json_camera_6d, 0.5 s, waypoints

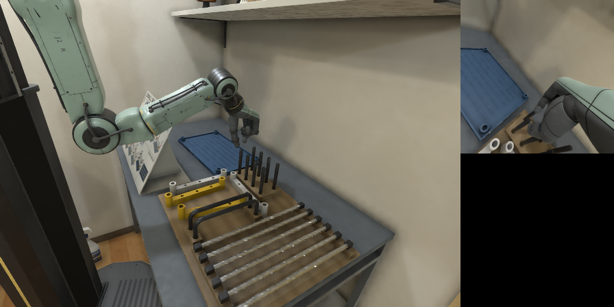R 40 -47 846, -1 87 50, 64 -38 67, 13, tips 19 33 149, 20 78 150, 8 52 90, -13 48 80. Base. Camera 524, 5 -88 -46
{"arm": {"position": [0.040, -0.047, 0.846], "rotation": [-0.770, -0.321, 0.552, 0.638, -0.378, 0.671], "gripper": 0.013, "thumb": [0.019, 0.033, 0.149], "index": [0.020, 0.078, 0.150], "middle": [0.008, 0.052, 0.090], "ring": [-0.013, 0.048, 0.080]}, "base": [0.000, 0.000, 0.000]}

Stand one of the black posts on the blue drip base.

{"arm": {"position": [0.041, -0.044, 0.855], "rotation": [-0.779, -0.324, 0.536, 0.627, -0.390, 0.675], "gripper": 0.013, "thumb": [0.020, 0.033, 0.149], "index": [0.020, 0.079, 0.150], "middle": [0.008, 0.052, 0.090], "ring": [-0.013, 0.048, 0.080]}, "base": [0.000, 0.000, 0.000]}
